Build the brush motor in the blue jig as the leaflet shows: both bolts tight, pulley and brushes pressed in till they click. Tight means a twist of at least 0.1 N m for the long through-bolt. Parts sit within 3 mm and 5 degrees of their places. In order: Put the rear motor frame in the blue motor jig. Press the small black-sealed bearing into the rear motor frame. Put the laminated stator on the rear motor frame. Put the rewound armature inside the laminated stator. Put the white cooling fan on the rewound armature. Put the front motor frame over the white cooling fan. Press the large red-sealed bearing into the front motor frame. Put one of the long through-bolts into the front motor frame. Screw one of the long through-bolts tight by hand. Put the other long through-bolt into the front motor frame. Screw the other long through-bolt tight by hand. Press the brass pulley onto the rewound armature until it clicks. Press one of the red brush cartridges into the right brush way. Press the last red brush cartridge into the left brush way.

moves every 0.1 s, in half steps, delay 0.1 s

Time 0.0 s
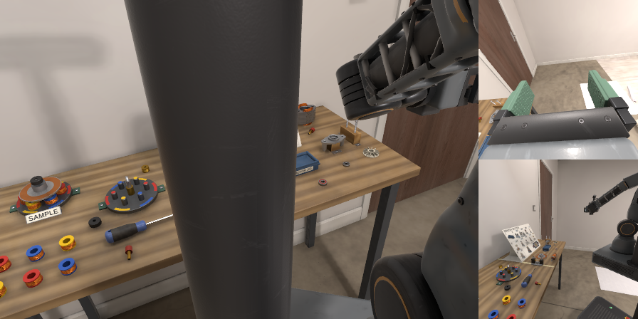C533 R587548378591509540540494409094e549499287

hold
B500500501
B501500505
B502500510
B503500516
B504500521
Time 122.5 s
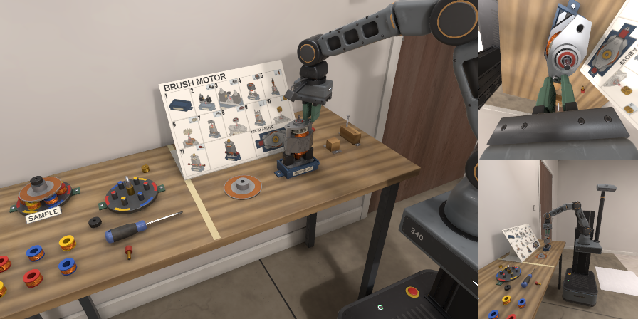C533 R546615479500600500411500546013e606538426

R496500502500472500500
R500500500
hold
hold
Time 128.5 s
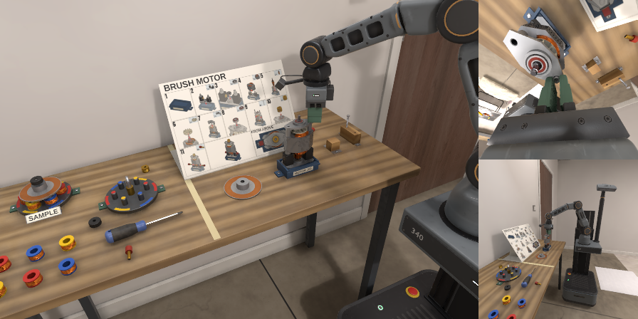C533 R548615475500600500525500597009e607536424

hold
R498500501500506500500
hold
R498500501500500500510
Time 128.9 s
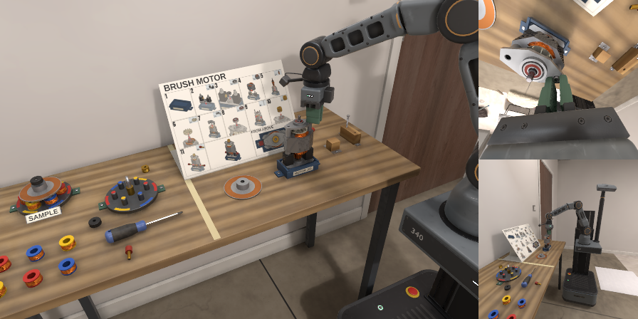C533 R547615474500600500546500589009e608536424

R498500501500500500504
R499500503501492502500
R500498506499450503500
R502496510498406501500
R501498513498384501500
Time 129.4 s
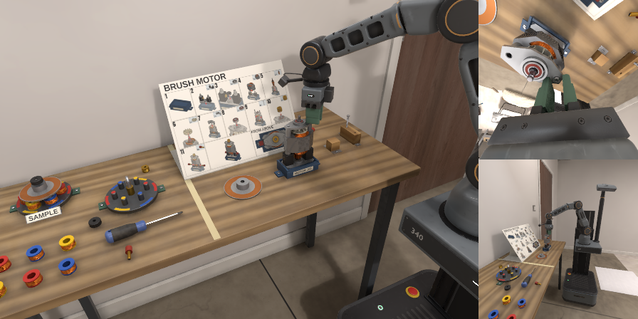C533 R547615475499600500533500594013e608536424

R499500513498380501500
R495500513499378503500
R492500512499378503500
R491502510500378500500
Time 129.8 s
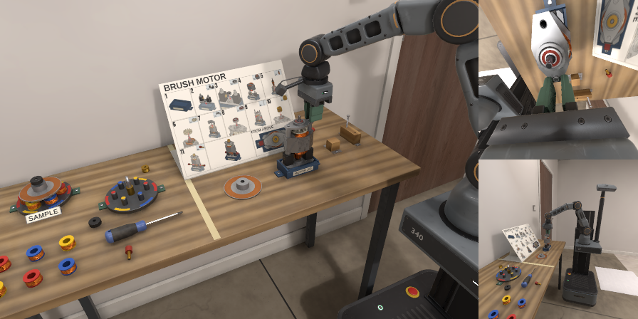C533 R547614478500600499449500586013e607537425

R490504508500386500487
R493502503498428501500
R496500500498472501500
hold
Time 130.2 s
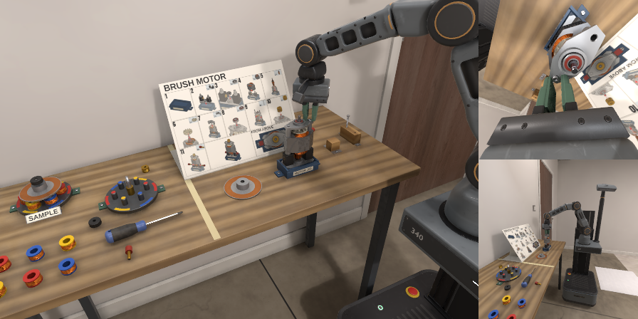C533 R545615479500600500404500528012e605538427

R498500501
hold
R500500500501510502500
R503500497502550499500
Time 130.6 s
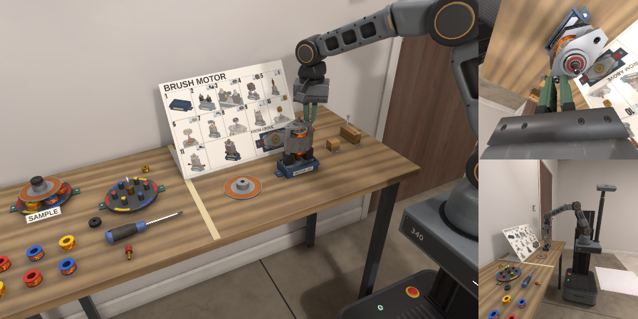C533 R545615479500600499403500526009e605538427

R507500495502596499500
R508500493502618499500
R506500489502624499500
R504500488502624499500
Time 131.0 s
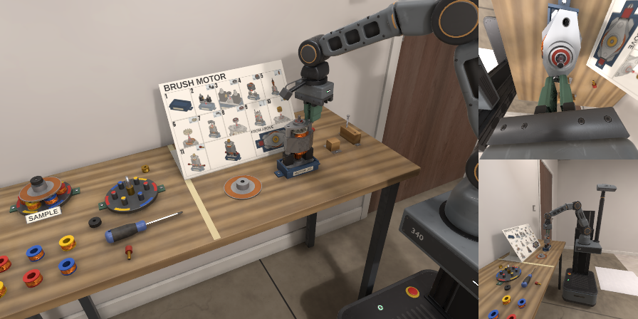C533 R547615478500600500441500581009e606537426

R501500487502624499500
R497500486502624499500
R495500487502616499510
R494500492502574499504
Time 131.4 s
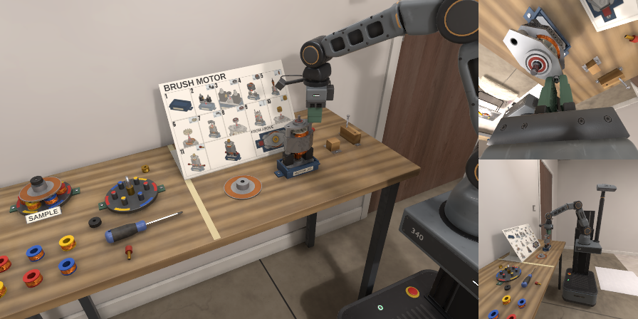C533 R548615475500600500525500597009e608536424

R497500499500522500500
R499498507498456501500
R500496511499406503500
R501498513499384503500
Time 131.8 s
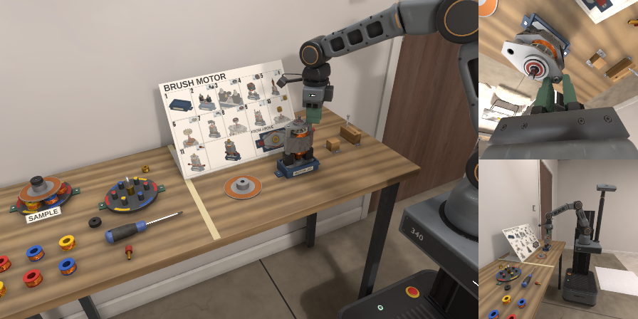C533 R547615475500600499523500597018e607536424

R499500513499378503500
R495502513498378501500
R492500512498378501500
R491500510500378500500
